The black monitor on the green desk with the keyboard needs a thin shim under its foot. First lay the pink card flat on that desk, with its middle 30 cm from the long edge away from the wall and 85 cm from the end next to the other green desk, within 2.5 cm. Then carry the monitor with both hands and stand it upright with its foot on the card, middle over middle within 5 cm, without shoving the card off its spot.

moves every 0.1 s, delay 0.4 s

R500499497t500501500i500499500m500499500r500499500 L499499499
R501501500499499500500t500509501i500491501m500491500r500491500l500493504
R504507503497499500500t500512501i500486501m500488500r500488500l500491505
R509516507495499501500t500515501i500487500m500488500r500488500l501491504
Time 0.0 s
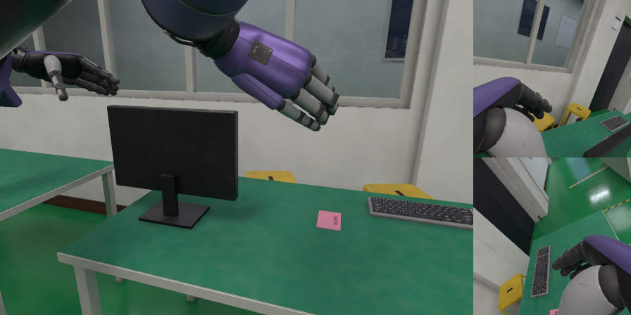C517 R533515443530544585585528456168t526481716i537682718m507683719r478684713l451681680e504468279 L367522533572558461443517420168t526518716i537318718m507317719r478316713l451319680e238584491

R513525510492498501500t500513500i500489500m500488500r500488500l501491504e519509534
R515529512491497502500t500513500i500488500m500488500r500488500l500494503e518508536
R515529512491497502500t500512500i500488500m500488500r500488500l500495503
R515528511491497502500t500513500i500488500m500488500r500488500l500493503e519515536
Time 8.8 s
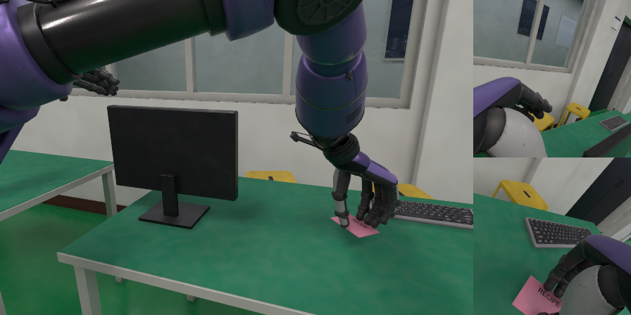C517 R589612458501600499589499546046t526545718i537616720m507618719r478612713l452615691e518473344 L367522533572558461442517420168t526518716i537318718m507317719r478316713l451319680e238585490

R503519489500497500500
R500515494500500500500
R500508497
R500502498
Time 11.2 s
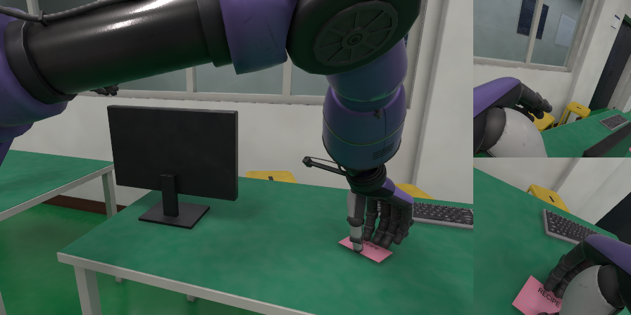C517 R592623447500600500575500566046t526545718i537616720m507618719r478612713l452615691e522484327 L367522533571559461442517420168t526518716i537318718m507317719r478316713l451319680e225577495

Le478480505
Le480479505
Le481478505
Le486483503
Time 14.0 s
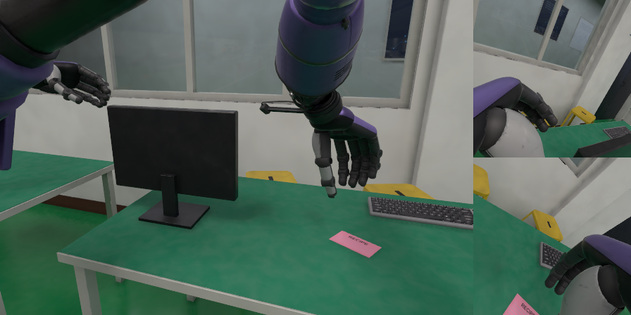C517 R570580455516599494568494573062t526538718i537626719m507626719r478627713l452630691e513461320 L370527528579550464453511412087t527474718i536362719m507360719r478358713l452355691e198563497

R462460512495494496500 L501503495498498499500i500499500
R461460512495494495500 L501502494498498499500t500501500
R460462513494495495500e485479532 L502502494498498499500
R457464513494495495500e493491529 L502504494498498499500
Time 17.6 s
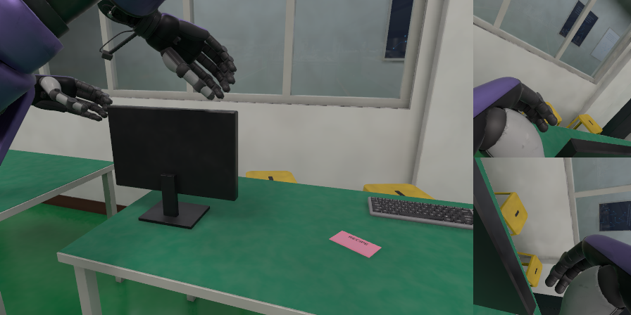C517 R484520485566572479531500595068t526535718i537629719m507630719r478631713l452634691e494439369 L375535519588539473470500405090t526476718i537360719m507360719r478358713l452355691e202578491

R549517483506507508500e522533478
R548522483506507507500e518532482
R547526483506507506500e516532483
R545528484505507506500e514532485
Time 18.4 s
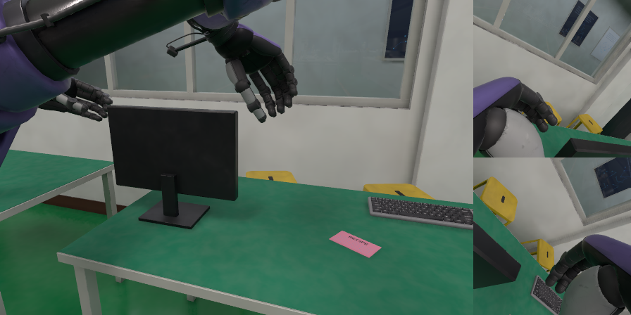C517 R524535472540590481550496587069t526534718i537630719m507630719r478631713l452635691e516466338 L375535519588539473470500404090t526476718i537360719m507360719r478358713l452355691e202578490

R538536486505505505500e506525493
R536539486505505505500e505523494
R535540487505505504500e504521496
R534540487505505504500
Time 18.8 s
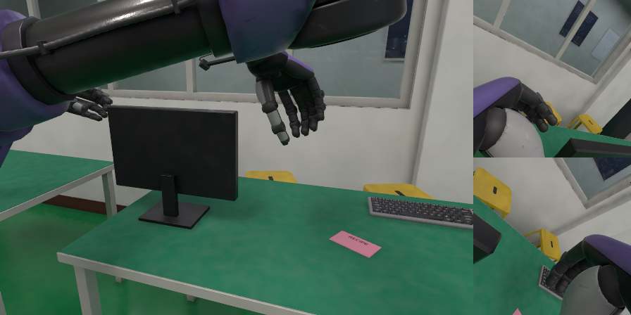C517 R541550467529594484558496582069t526534718i537630719m507630719r478631713l452635691e521480327 L375535519588539473470500404090t526476718i537360719m507360719r478358713l452355691e202578491

R532541487505505504500
R532542488505505503500
R531542488506505503500
R530543488505504503500
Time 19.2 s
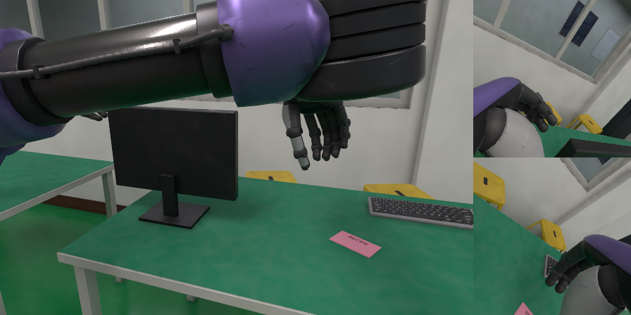C517 R555567462519597487563498577069t526534718i537630719m507630719r478631713l452635691e523493319 L375535519588539473470500404090t526476718i537360719m507360719r478358713l452355691e202578491

R529543488505504503500
R528544489505505503500e502506510
R528544489505505502500e502503514
R526542489505504502500e502495519
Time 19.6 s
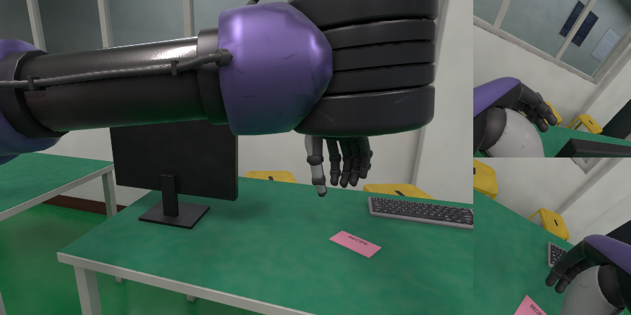C517 R567584459511599491568499573069t526534718i537630719m507630719r478631713l452635691e523500315 L375535519588539473470500404090t526476718i537360719m507360719r478358713l452355691e202578491

R523536491505504501500e502492521
R518527493505503500500e502490523
R511519494504503499500e501488521
R507509496e501490519
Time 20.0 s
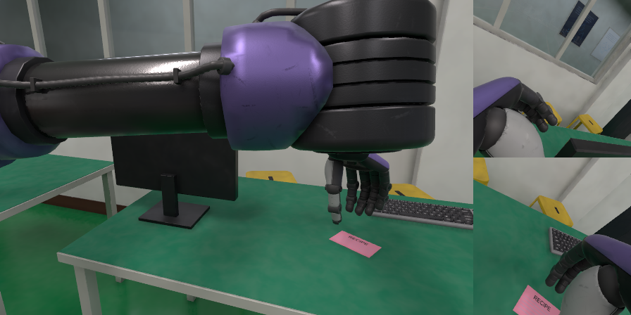C517 R580606454502600495573502569070t526534718i537630719m507630719r478631713l452635691e524505314 L375535519588539473471500404090t526476718i537360719m507360719r478358713l452355691e202578491

Re501492518
hold
hold
hold
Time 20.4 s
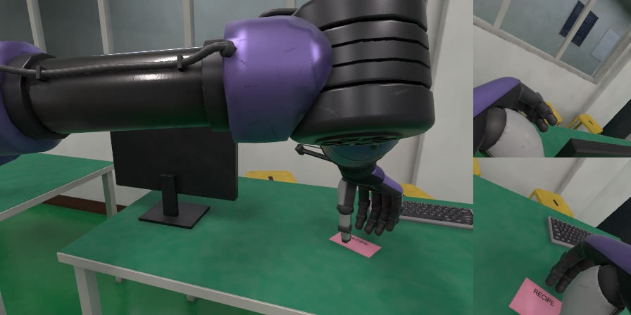C517 R587618452498600499575502566070t526534718i537630719m507630719r478631713l452635691e524503317 L375535519588539473470500404090t526476718i537360719m507360719r478358713l452355691e202578491

hold
hold
R500498498
hold
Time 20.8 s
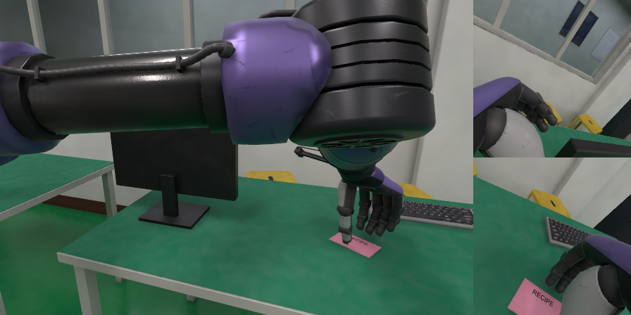C517 R587618452500600500575500566070t526534718i537630719m507630719r478631713l452635691e524504316 L375535519588539473470500405090t526476718i537360719m507360719r478358713l452355691e202578491

R500498497
hold
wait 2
R499501499
R499503499
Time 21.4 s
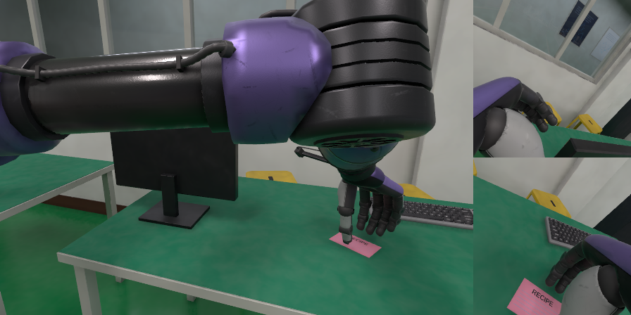C517 R588618452500600500575500566070t526534718i537630719m507630719r478631713l452635691e524503316 L375535519588539473470500405090t526476718i537360719m507360719r478358713l452355691e202578491

R499504499
R499503499500500500500
R499503498
R499503498
R499504498
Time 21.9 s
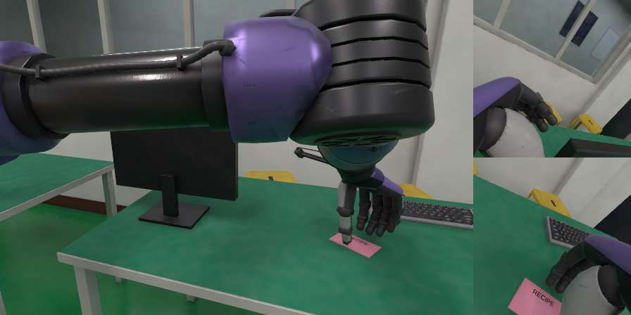C517 R587619452500600500575500566070t526534718i537630719m507630719r478631713l452635691e524503317 L375535519588539473470500404090t526476718i537360719m507360719r478358713l452355691e202578491

R499504498
R499504498
R499503498
R500503498
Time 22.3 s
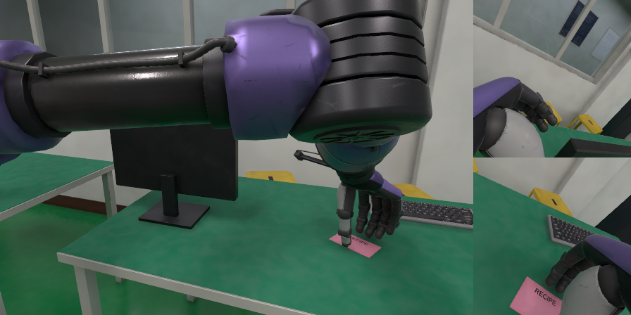C517 R587621453500600500575500566070t526534718i537630719m507630719r478631713l452635691e524503318 L375535519588539473470500404090t526476718i537360719m507360719r478358713l452355691e202578491

R500503498
R499504498i500501500e501489526
R499499499500500500500e501492522
R499499498i500502500
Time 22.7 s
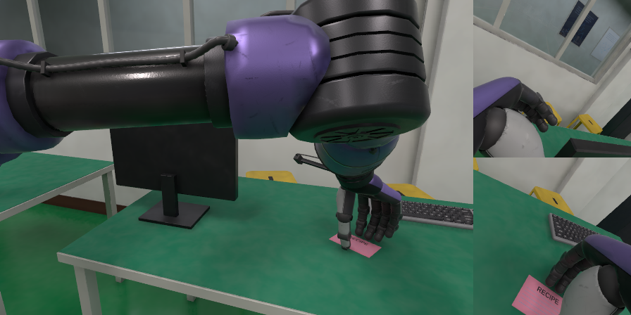C517 R587623453500600500575501566070t526534718i537630719m507630719r478631713l452635691e524503319 L375535519588539473470500404090t526476718i537360719m507360719r478358713l452355691e202578491

hold
hold
hold
Rt500499500
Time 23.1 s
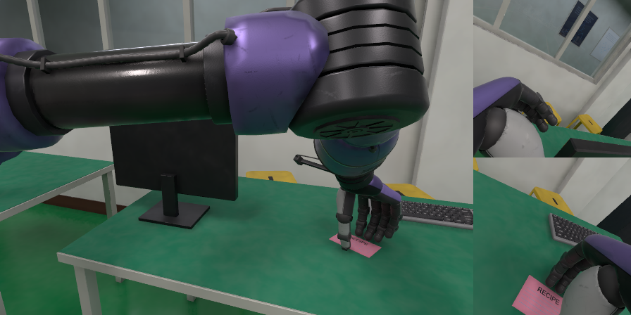C517 R587623453500600500575500566070t526534718i537629719m507630719r478631713l452635691e524502320 L375535519588539473470500404090t526476718i537360719m507360719r478358713l452355691e202578491

Rt500502500i500498500m500497500r500497500l500498500
R500499497t500511500i500490500m500489500r500489500l500489500
Rt500512500i500489500m500488500r500487500l500488500
Rt500511500i500488500m500488500r500487500l500488500
Rt500511500i500488500m500488500r500487500l500488500
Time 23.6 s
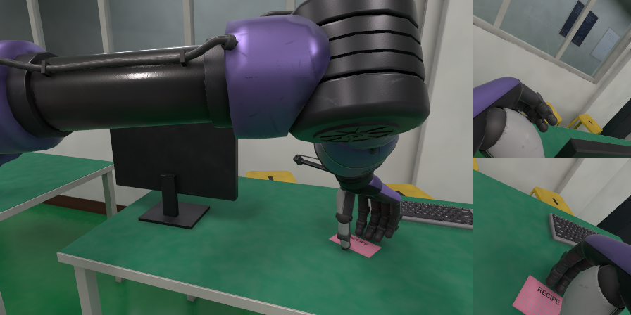C517 R587624453500600500575500566070t526534718i537631719m507630719r478631713l452635691e524503319 L375535519588539473470500405090t526476718i537360719m507360719r478358713l452355691e202578491

Rt500499500i500488500m500488500r500494500l500488500
R500499498i500494500m500492499r500494500l501494500
Rt500506498i500498499m500496498r500496500l501496500
Rt500512498i500499499m500498498
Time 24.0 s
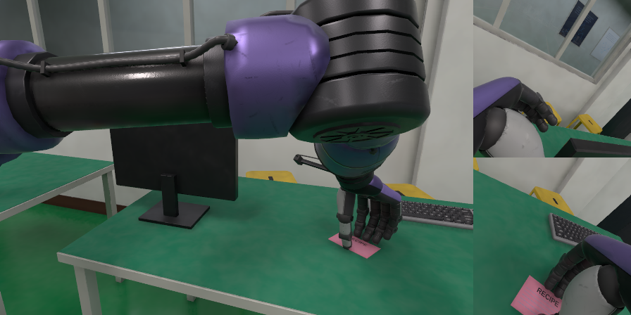C517 R587623453500600500575500566049t526543718i537619719m507617720r478617713l451622691e524503319 L375535519588539473470500405090t526476718i537360719m507360719r478358713l452355691e202578491

Rt500516498i500497499m500497498
hold
hold
hold
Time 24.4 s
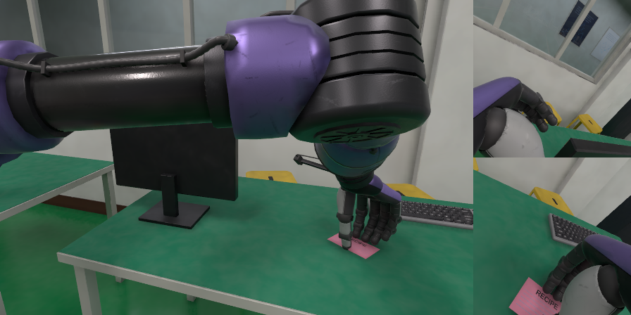C517 R587623453500600500575500566046t526539718i537611720m507612720r478608713l452611691e524503319 L375535519588539473470500405090t526476718i537360719m507360719r478358713l452355691e202578491

hold
R500496498
R501494497
R504494494
R507496490
R509498489
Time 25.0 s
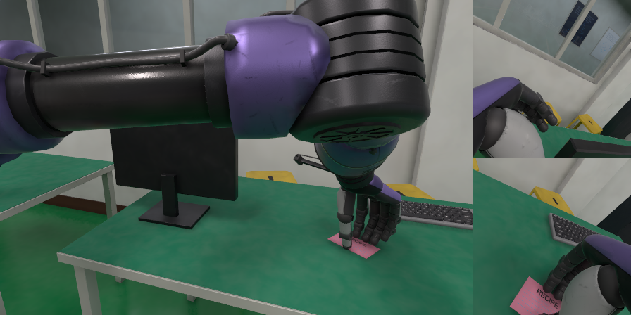C517 R587623453500600500575500566045t526542719i537613720m507614720r478606713l452610691e524503319 L375535519588539473470500405090t526476718i537360719m507360719r478358713l452355691e202578491

R510498489
R509499490
R508500491
R505502493
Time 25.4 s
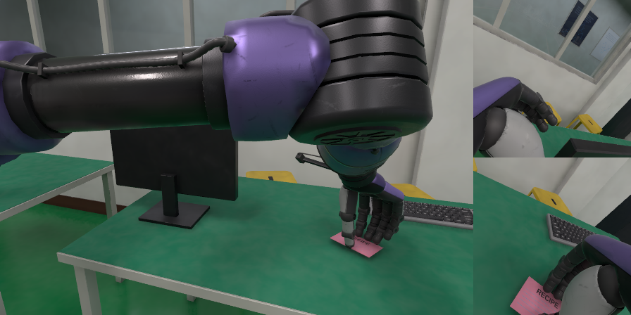C517 R589622451500600500575500566045t526542719i537613720m507614720r478606713l452610691e524503317 L375535519588539473470500405090t526476718i537360719m507360719r478358713l452355691e202578491

R501503496
hold
hold
R500499497
